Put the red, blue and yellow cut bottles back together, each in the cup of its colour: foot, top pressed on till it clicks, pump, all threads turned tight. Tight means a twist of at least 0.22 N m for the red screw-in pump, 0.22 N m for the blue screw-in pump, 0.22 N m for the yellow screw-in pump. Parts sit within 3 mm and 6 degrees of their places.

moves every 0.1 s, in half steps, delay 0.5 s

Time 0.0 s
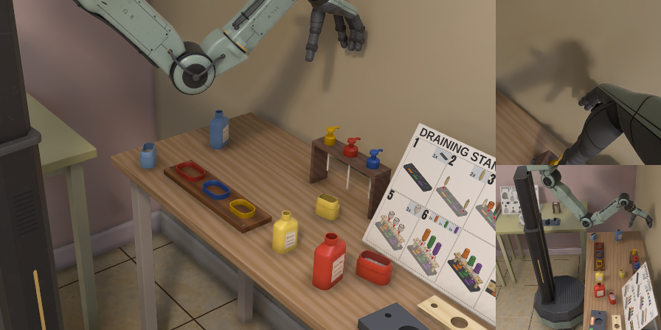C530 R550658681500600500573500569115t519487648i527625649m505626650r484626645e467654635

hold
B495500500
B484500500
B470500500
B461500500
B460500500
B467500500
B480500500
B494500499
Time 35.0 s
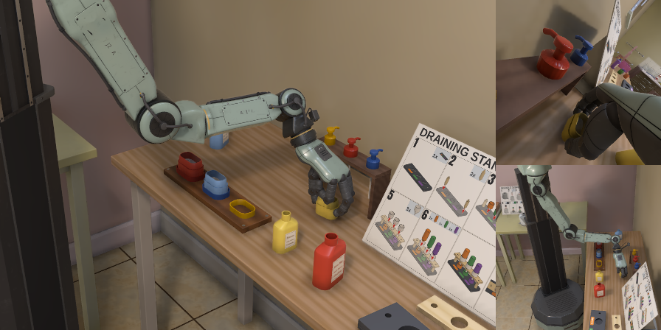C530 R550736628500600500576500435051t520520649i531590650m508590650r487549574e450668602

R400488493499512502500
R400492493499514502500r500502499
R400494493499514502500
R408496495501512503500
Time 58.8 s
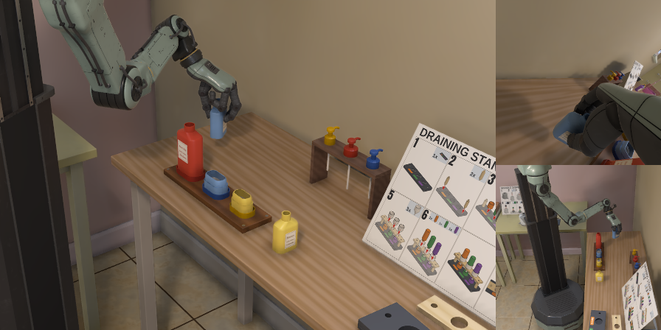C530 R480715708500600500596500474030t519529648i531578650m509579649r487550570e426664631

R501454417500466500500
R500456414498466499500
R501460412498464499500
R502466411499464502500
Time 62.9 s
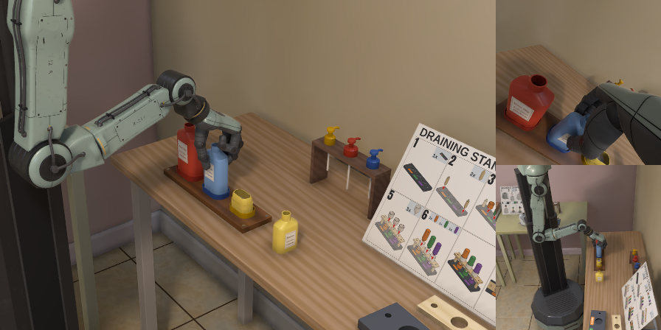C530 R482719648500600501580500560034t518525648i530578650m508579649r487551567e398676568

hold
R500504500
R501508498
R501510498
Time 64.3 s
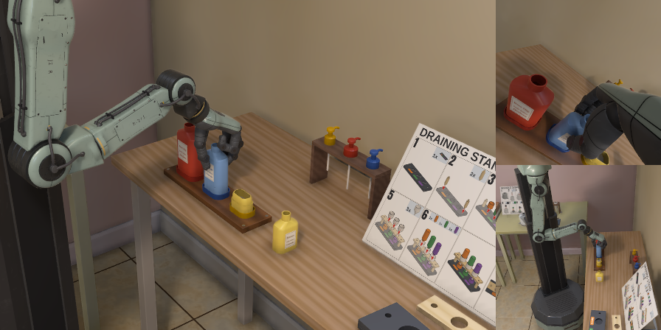C530 R482718647500600500580500560036t518524649i530579650m508580650r487551567e398676568

Rt501495500i500512499m500510500r500498506
Rt501494500i500512499m500510500r500497508
Rt501498500i500507500m500506500r500497508
Rt500501500i500501500r500499506
Rr500500504
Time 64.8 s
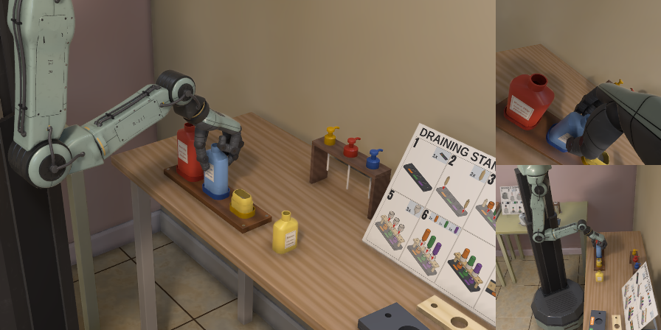C530 R482719647500600500580500560040t518523649i530581650m508582650r487551567e398676568

R500494500t500502500
R500480500
R500458500500502500500r500500501
R500432500
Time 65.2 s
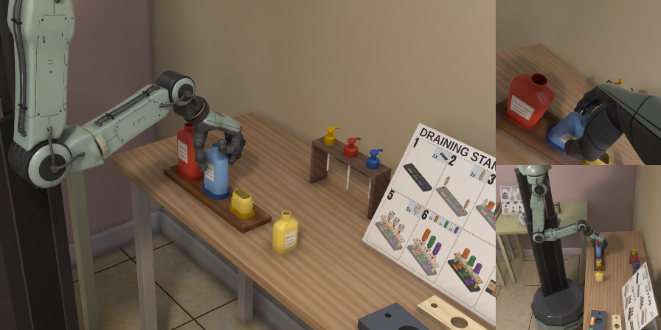C530 R482719647500600500580500560056t519518649i530593650m508592650r487548576e398676568

R507426490500510500500
R519442476500524500500
R529466466499534502500
R533486459499536502500
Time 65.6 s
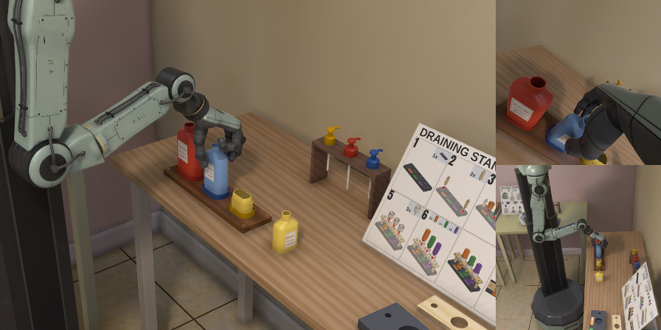C530 R482716647500600500580500560053t519520649i530592650m508592650r487548579e398676568

R534496457498538499500
R533502459498538499500
R533506459498538499500
R533508459498538499500
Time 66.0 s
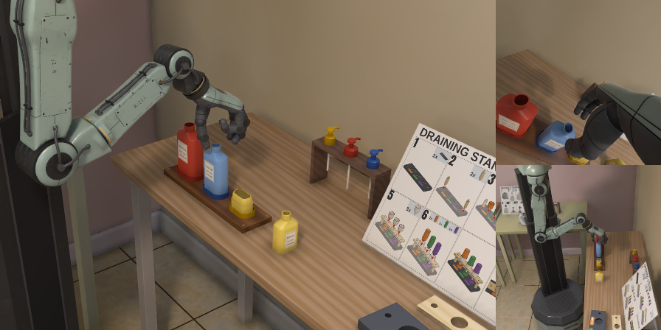C530 R484702644500600501587499549053t519520649i530592650m508592650r487548580e401677570

R531508458498536499500
R531510458500536500500
R533512459500538500500
R533512459498538499500
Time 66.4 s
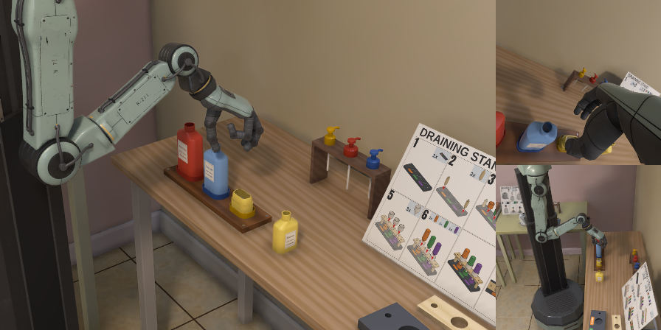C530 R492701634500600501597500523053t519520649i530592650m508592650r487548580e402677572

R532512460498536499500
R530512459498536499500
R530512459498536499500
R530512459498536499500
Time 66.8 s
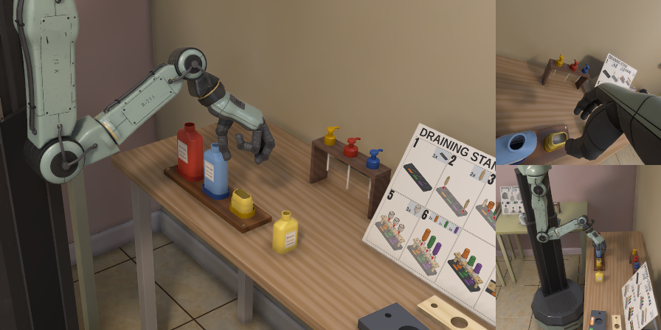C530 R499703625500600501600500494053t519520649i530592650m508592650r487548580e403677574

R532512460498538499500
R533512459498538499500
R533512459500536500500
R530512459499536502500
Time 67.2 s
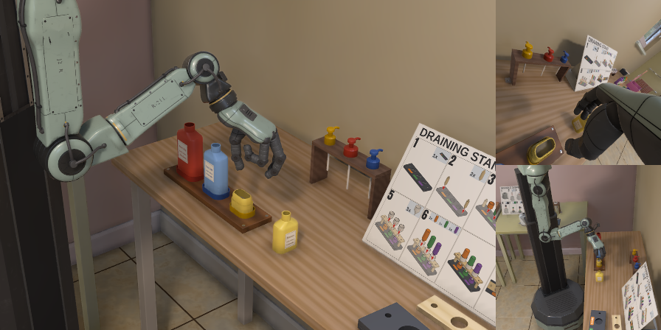C530 R507707615500600501593500463053t519520649i530592650m508592650r487548580e408678578

R533512459498536499500
R534514457498534499500
R530512459498526499500
R525508470500514500500
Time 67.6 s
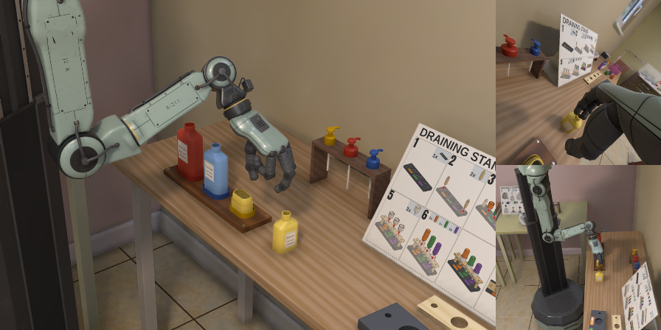C530 R513709607500600501580500441053t519520649i530592650m508592650r487548580e413678581

R515506481
R505502491
R501500498498500499500
hold
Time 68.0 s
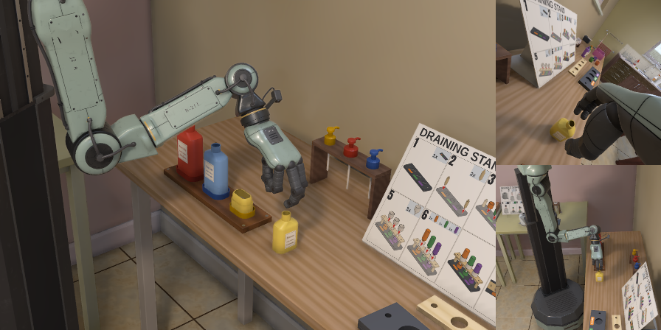C530 R520712597500600500562500422053t519520649i530592650m508592650r487548580e421677585

hold
hold
hold
R497500501
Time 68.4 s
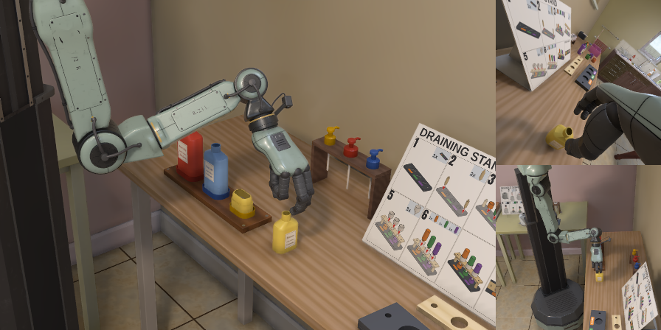C530 R523713593500600501559500419053t519520649i530592650m508592650r487548580e424677585

hold
hold
hold
R498512499
R498526499
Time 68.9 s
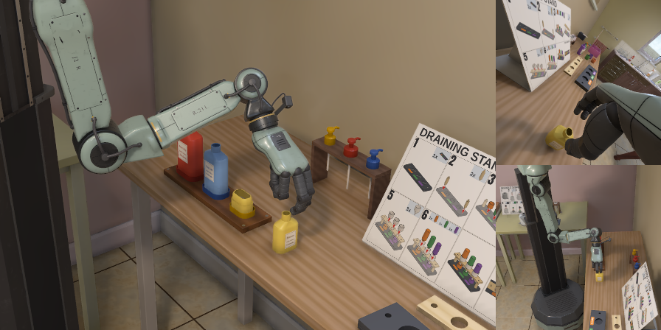C530 R523713594500600500559500419053t519520649i530592650m508592650r487548580e424677585

R500542500
R500556500
R500562500
R500560500
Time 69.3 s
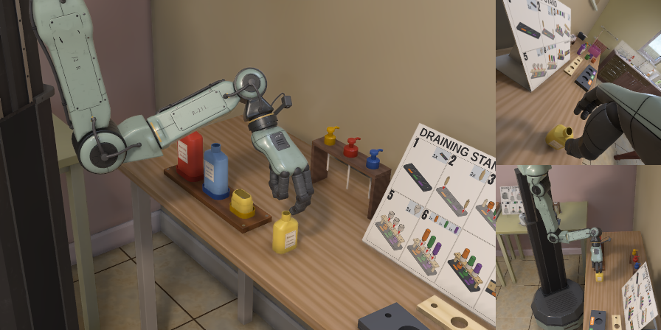C530 R523713594500600500559500419053t519520649i530592650m508592650r487548580e424677585

R500546500
R500530500
R500514500
hold
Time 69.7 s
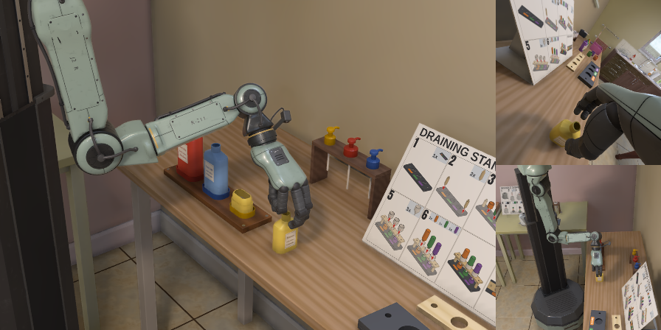C530 R523726594500600500559500419053t519520649i530592650m508592650r487548580e422677584

hold
hold
hold
Rt500503500i500497500m500497500
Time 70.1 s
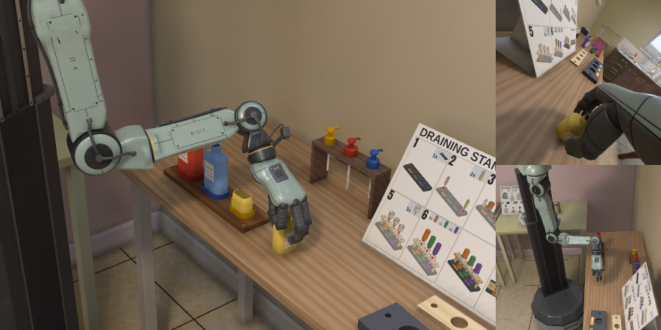C530 R523733594500600500559500419053t519520649i530592650m508592650r487548580e421677584

Rt500505500i500496500m500495500
Ri500496500
Rt500504500i500496500m500495500
Rt500504500i500496500m500495500
Ri500496500m500495500
Rt500504500i500496500m500495500
Rt500504500i500496500m500495500
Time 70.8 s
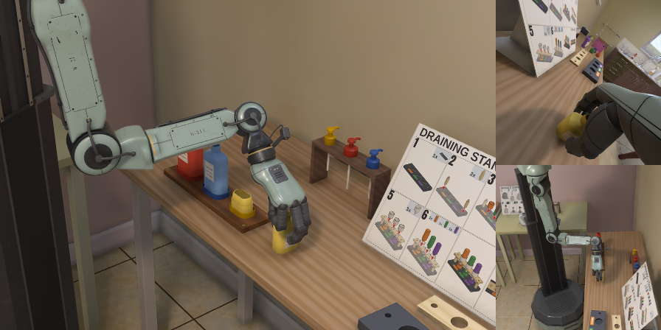C530 R523733594500600500559500419047t519523649i530589650m508589650r487548580e421677584

Rt499500500i500496500m500499500
Rt500499500i500496500m500501500
Rt500509498i500498499m500496498r500500499
Rt502526493i499491497m500488496r500500497
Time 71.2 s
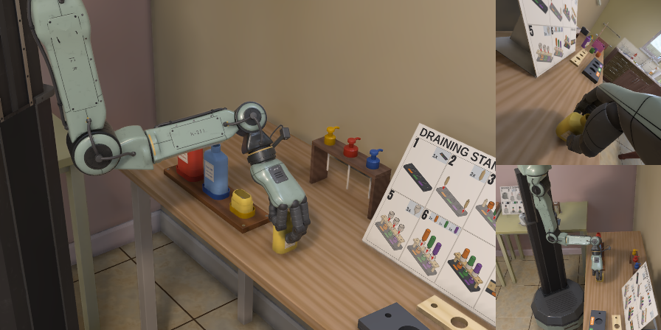C530 R523733594500600500559500419037t520527649i530584650m508583650r487548580e421677584

Rt504540486i498484495m500481493r500500496
Rt505541484i498481494m499480492
R500494500t504539485i498480494m499479492r500500497
R499482502m499479491r500500497
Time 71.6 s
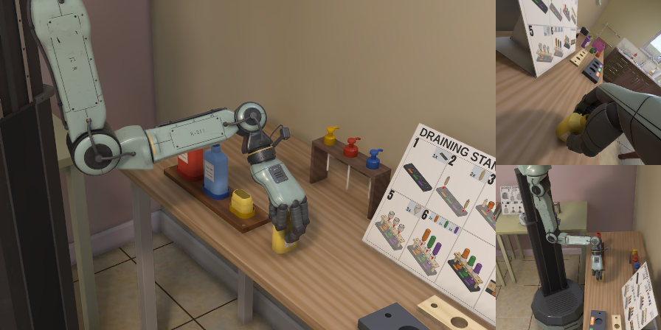C530 R523733594500600500559500419035t519527649i530580650m508582650r487548580e421677584

R496470503500494500500r500500497
R495462506500484500500r500501497
R493462510500476500500r500501497
R491466513500470500500
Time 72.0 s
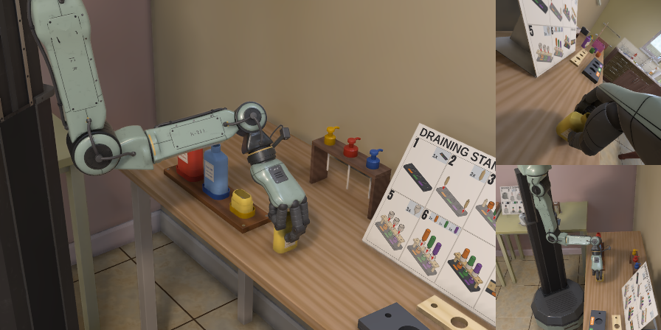C530 R523732594500600500559500419027t520534648i531580649m508579649r487548575e421677584

R488472514500466500500r500501497
R487474516500464500500
R485476519500464500500
R483478520500464500500r500502499
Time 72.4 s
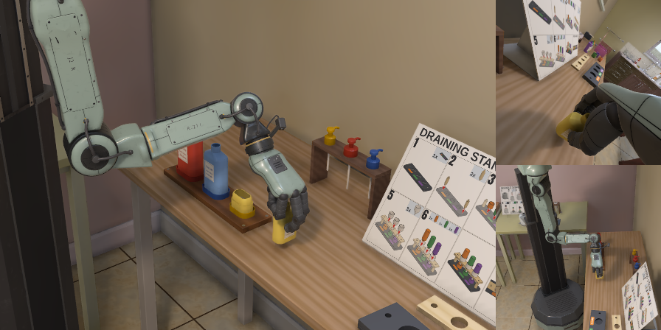C530 R522726595500600500565500424027t520533648i531579649m509579649r487549572e420678584

R482480522502464501500
R483482523502466501500
R482486522500466500500
R481486524500464500500
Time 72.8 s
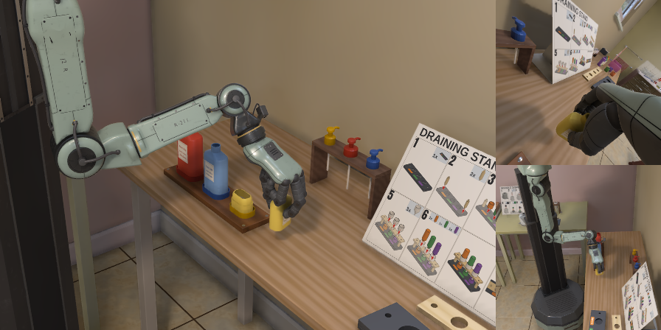C530 R519719598500600500583500444027t520533648i531579649m509579649r487550569e413678581

R481488524502464501500
R481488524502466501500
R480488526500466500500
R480492526500464500500
